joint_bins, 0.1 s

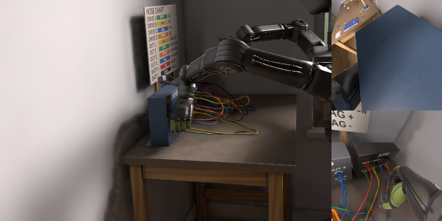R joints 137 64 -123 116 -107 89 -76, 471 -357 163, 15 10 -98, 58 -81 0, 26, tips 17 18 107, 17 75 108, 6 44 74, -10 40 66, -21 39 59. L joints 111 15 -123 76 -84 87 -29, 574 145 40, 17 -19 -97, 3 -98 19, 1, tips 18 -35 105, 19 -56 107, 6 -45 62, -10 -43 56, -22 -42 51. Torso joints 256. Base. Camera 136 1486 504, 32 -91 -26, -95 -31 -7

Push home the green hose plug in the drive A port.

128 128 128 128 128 128 128 70 128 128 128 128 128 128 128 128 128 128 128 128 128 128 128 128 128 128 128 128 128 129 0 127 132 130 127 124 130 128 128 128 128 128 128 128 128 128 128 128 128 128
